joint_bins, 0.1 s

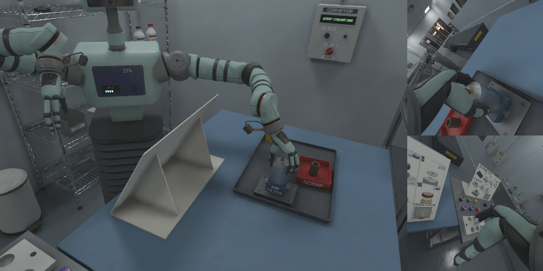R joints 110 66 -71 119 -133 104 -134, 473 -118 1133, 0 0 -100, 100 0 0, 81, tips 13 -10 103, 18 89 104, 3 89 105. L joints 50 83 -40 91 80 -83 85, 557 499 957, -1 0 -100, -80 -60 1, 43, tips 14 -11 105, 20 -67 105, 6 -67 105. Torso joints 231. Base. Camera 1164 127 1454, -85 17 -50, 19 98 2

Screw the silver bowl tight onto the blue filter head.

128 128 128 128 128 128 128 255 128 128 128 128 128 128 128 128 128 122 129 135 118 152 148 61 89 128 128 128 128 128 128 128 128 128 128 128 128 128
